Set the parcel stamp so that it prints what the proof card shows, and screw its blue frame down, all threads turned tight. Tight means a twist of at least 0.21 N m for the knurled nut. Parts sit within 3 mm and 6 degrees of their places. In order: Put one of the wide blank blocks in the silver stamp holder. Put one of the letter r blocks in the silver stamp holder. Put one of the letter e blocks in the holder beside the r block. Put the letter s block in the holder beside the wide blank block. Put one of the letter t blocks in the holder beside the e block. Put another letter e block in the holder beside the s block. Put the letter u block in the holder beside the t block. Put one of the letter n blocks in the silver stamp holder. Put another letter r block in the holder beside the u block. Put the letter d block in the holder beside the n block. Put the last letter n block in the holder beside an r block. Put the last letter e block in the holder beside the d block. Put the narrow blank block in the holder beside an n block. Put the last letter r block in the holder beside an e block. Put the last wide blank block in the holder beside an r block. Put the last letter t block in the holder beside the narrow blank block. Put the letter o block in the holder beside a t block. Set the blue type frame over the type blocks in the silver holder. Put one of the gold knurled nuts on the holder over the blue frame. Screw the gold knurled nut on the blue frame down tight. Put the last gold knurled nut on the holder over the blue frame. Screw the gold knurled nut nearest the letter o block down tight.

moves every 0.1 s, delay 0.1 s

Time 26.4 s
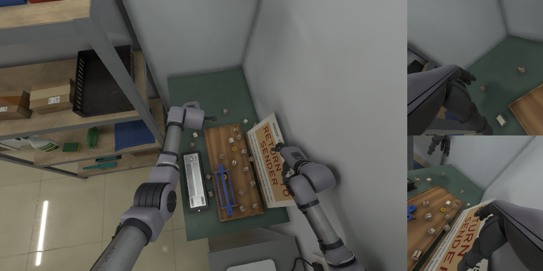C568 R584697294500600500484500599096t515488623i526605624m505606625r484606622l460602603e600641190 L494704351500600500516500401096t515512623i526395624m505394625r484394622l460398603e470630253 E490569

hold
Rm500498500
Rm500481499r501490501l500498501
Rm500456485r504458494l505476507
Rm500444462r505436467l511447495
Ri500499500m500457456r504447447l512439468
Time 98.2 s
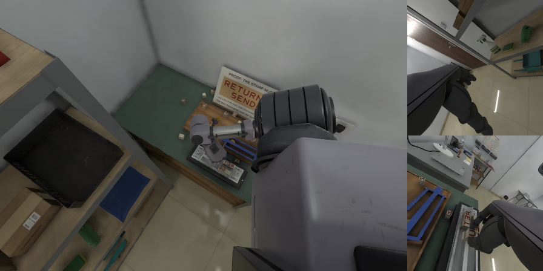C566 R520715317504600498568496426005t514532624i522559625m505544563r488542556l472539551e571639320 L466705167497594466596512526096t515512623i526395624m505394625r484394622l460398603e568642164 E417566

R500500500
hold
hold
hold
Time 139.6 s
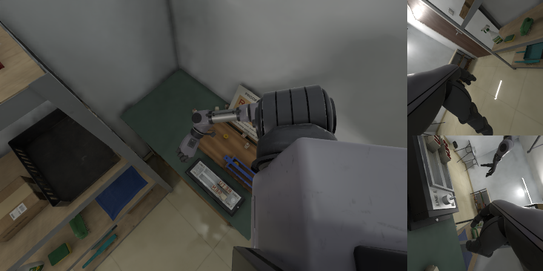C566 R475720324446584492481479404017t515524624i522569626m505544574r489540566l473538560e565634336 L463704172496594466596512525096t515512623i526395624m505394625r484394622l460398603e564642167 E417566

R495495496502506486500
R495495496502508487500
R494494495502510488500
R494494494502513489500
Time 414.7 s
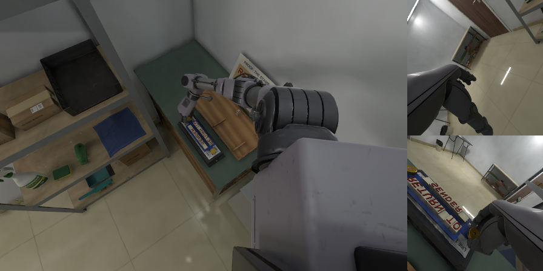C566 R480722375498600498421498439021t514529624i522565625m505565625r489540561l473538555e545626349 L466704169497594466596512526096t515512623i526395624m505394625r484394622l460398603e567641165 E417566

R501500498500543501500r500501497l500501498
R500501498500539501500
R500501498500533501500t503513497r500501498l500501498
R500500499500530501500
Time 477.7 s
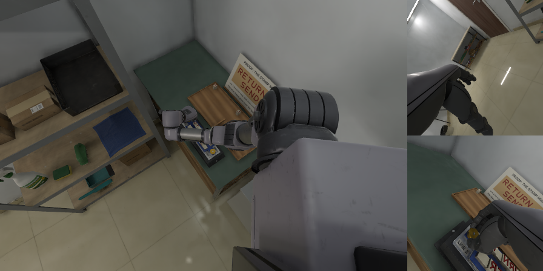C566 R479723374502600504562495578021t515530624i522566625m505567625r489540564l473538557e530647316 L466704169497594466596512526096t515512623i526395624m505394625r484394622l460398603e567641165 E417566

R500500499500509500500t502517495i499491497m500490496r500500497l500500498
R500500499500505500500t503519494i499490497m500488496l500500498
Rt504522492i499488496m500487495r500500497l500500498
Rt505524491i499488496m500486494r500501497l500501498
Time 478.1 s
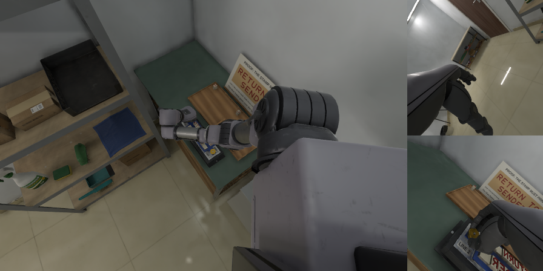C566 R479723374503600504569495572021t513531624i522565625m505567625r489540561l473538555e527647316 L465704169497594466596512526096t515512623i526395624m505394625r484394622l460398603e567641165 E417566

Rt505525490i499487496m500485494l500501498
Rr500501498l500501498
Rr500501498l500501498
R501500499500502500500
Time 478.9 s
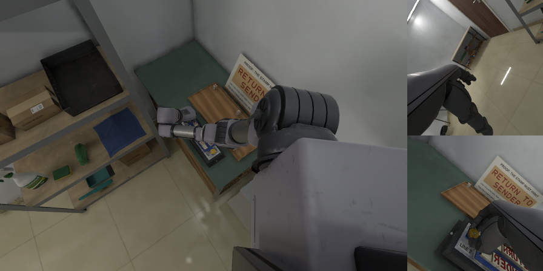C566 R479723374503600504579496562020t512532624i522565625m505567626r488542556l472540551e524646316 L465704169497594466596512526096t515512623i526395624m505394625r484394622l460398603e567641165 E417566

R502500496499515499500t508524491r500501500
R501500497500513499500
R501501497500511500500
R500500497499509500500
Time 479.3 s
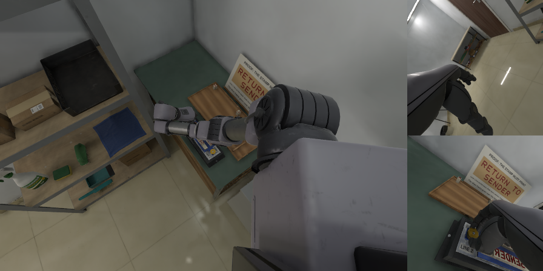C566 R479723374504600503589495545020t512532624i522566625m505566625r488543556l472540551e517644318 L465704169497594466596512526096t515512623i526395624m505394625r484394622l460398603e567641165 E417566

R500500497499505500500t509525491
hold
hold
hold
Rt507519494i499489497m500490496
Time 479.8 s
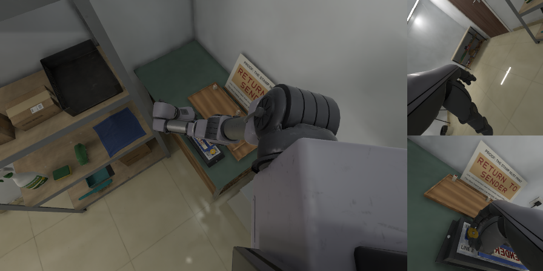C566 R479723374504600503591495540020t512531624i522566625m505565625r488543556l472540551e515643319 L465704169497594466596512526096t515512623i526395624m505394625r484394622l460398603e567641165 E417566

Rt503507498i500496499m500497499
Rt500499500i500501500m500501500
hold
Rt500499500m500501500
Rt500499500i500499500m500501500
Rt500497500i500502500m500503500
Rt501493500i500505500m500505500r500499503l500499502
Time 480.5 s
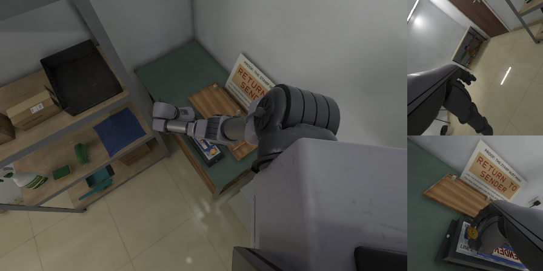C566 R479723374504600502592496540024t512529624i522569626m505567625r488543556l472540551e515643319 L465704169497594466596512526096t515512623i526395624m505394625r484394622l460398603e567641165 E417566

Rt502493500i500505499r500499505l501498505
Rm500502500r500499505l501497505
R500499501i500499500r500499505l500498506
R500491501r500499504
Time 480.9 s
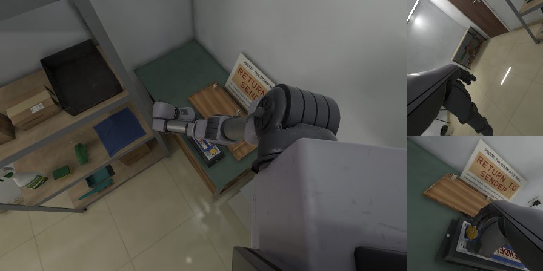C566 R479723373504600502592496539035t514523624i523574625m505572625r488542560l473538555e515643319 L465704169497594466596512526096t515512623i526395624m505394625r484394622l460398603e567641165 E417566

R501481499500499500500r500498504l500500503
R504473494500495500500t501500501i500498500r500499503
R507469487500489500500i500499500
R511468476500479499500
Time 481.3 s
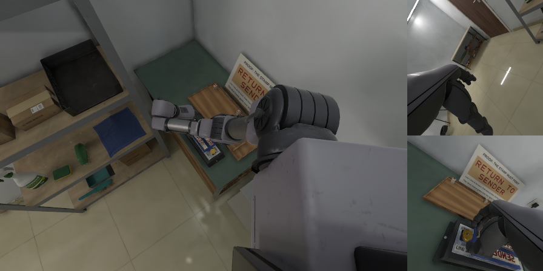C566 R480715372503600502590496542035t514522624i523572626m505572625r489540565l473537559e522644320 L465704169497594466596512526096t515512623i526395624m505394625r484394622l460398603e567641165 E417566

R515469465500470499500
R518472460500466500500
R517474462500468500500
R513479472500476500500
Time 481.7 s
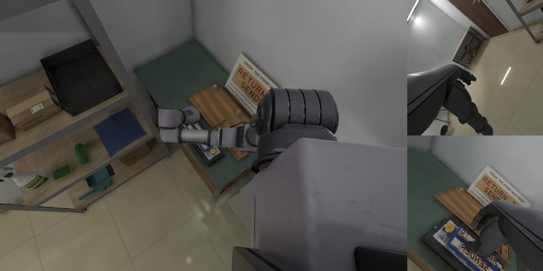C566 R486702359502600504567495574034t515522625i523571625m505572625r489540566l473538559e545648313 L465704168497594466596512526096t515512623i526395624m505394625r484394622l460398603e567641165 E417566

R508485481500483500500
R504493491501491500500
hold
R500500500
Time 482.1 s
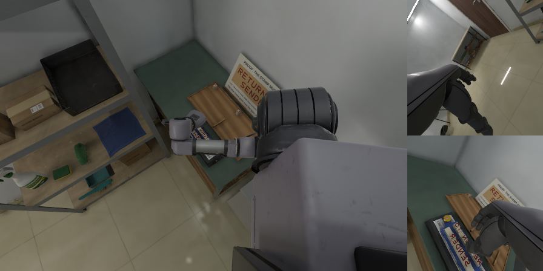C566 R489695351501600505545495589034t515522625i523571625m505572625r489540566l473538559e557649305 L465704169497594466596512526096t515512623i526395624m505394625r484394622l460398603e567641165 E417566

hold
hold
hold
hold
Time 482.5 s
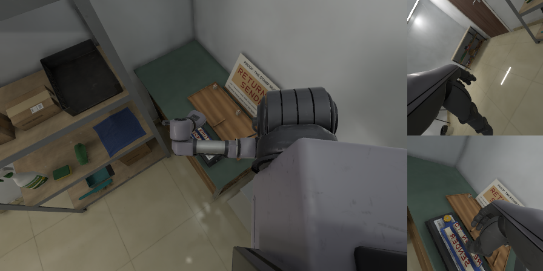C566 R490695350501600505545495589034t515522625i523571625m505572625r489540566l473538559e557649305 L465704169497594466596512526096t515512623i526395624m505394625r484394622l460398603e567641165 E417566

hold
hold
hold
hold
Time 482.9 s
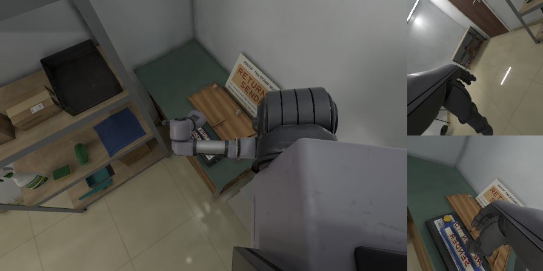C566 R490695351501600505545495589034t515522625i523571625m505572625r489540566l473538559e557649305 L465704169497594466596512526096t515512623i526395624m505394625r484394622l460398603e567641165 E417566

done
